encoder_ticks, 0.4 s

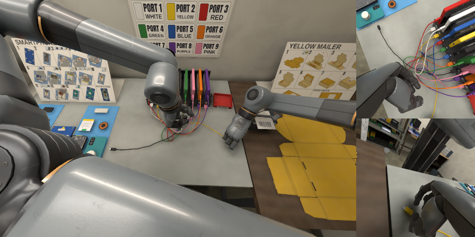R joints 78 54 -107 86 -50 74 54, 412 -137 15, -4 -4 -100, -91 41 2, 6, tips 17 31 107, 25 62 108, 6 44 74, -13 40 66. L joints 103 78 -104 136 -91 56 17, 386 73 161, 43 -64 -64, 27 -59 76, 16, tips 17 -30 124, 25 -63 124, 6 -63 125, -13 -40 66. Torso joints 636. Base. Head 18 58. Camera 117 22 576, 51 17 -84, 31 -95 0
2933,2668,836,3029,1484,2892,2663,6,17,31,107,25,62,108,6,44,74,-13,40,66,3220,2931,865,3592,1008,2682,2245,16,17,-30,124,25,-63,124,6,-63,125,-13,-40,66,636,0,0,2048,2255,2703

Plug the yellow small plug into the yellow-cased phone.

2857,2794,899,3116,1526,2795,2533,8,17,29,108,25,64,109,6,44,75,-13,40,67,3219,2932,864,3592,1008,2682,2243,16,17,-30,124,25,-63,124,6,-63,125,-13,-40,66,636,0,0,2048,2256,2703
